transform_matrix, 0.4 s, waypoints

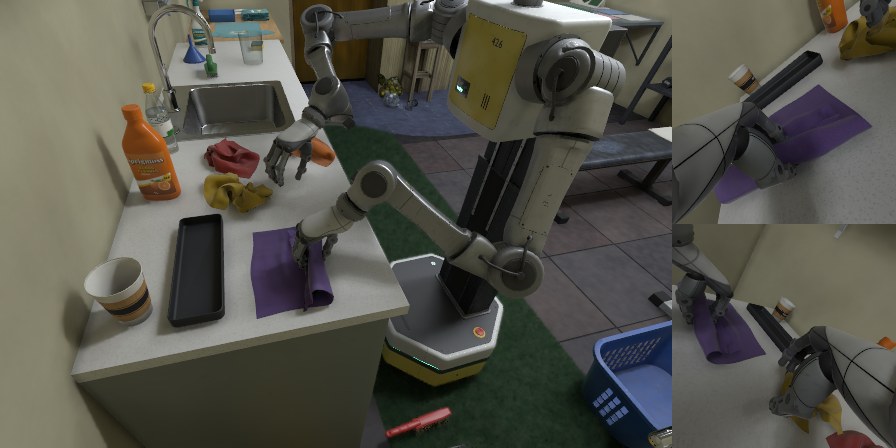R 619 7 1003, 23 13 -97, 85 46 26, 50, tips 13 18 134, 25 84 135, 6 83 136, -11 84 131. L 610 229 933, 8 0 -100, -100 2 -8, 12, tips 15 -31 134, 25 -58 136, 7 -60 135, -11 -68 130. Base. Camera 727 755 1505, -23 -72 -66, -96 28 3
right matrix: -0.478 0.848 0.228 0.619 0.878 0.461 0.128 0.007 0.003 0.261 -0.965 1.003; gripper: 0.050; thumb: 0.013 0.018 0.134; index: 0.025 0.084 0.135; middle: 0.006 0.083 0.136; ring: -0.011 0.084 0.131
left matrix: -0.024 -0.997 0.076 0.610 -1.000 0.024 0.001 0.229 -0.003 -0.076 -0.997 0.933; gripper: 0.012; thumb: 0.015 -0.031 0.134; index: 0.025 -0.058 0.136; middle: 0.007 -0.060 0.135; ring: -0.011 -0.068 0.130
base: 0.000 0.000 0.000

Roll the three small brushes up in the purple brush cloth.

right matrix: -0.478 0.848 0.228 0.619 0.878 0.461 0.128 0.007 0.004 0.261 -0.965 1.003
left matrix: -0.020 -1.000 -0.022 0.609 -1.000 0.020 0.001 0.229 -0.001 0.022 -1.000 0.934; gripper: 0.000; thumb: 0.016 -0.042 0.131; index: 0.023 -0.050 0.133; middle: 0.007 -0.058 0.134
